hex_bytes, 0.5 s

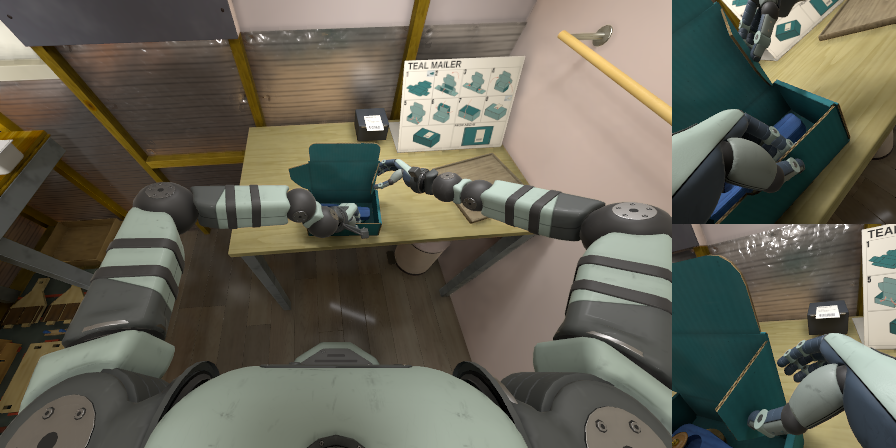R 118 525 490, -85 52 7, 7 0 100, 54, tips 12 4 104, 17 71 105, 4 71 105, -10 71 102. L 59 607 373, 33 94 -3, -20 4 -98, 0, tips 15 -33 103, 18 -43 105, 4 -41 103, -10 -38 101. Base. Head 0 58. Camera 1521, 0 85 53, 100 0 0

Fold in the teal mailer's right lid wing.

8257C38808008008007AD7EC8567FF8007B78008007B28008017AA800800800800800800800FFF800800800800800800800800800800800800800800800800800
